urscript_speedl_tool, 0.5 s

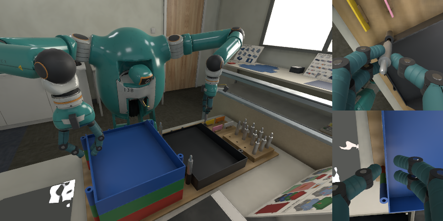R -216 313 352, 6 100 3, 88 -6 46, 16, tips 0 -17 145, 12 16 147, -12 16 147. L 214 371 728, 0 100 6, -4 6 -100, 4, tips 0 11 145, 12 -11 147, -12 -9 147. Base. Camera 516, 1 46 89, 100 -2 0

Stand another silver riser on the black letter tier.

speedl(in_tool([0.000, 0.000, 0.000, 0.00, 0.00, 0.00]), a=5) # right
rq_move(224) # right
set_thumb([0.000, 0.000, 0.000]) # right
set_index([0.000, 0.000, 0.000]) # right
set_middle([0.000, 0.000, 0.000]) # right
speedl(in_tool([0.000, 0.002, 0.033, 0.00, 0.00, 0.00]), a=5) # left
rq_move(255) # left
set_thumb([0.000, 0.000, 0.000]) # left
set_index([0.000, 0.000, 0.000]) # left
set_middle([0.000, 0.000, 0.000]) # left
set_base([0.000, 0.000, 0.000])
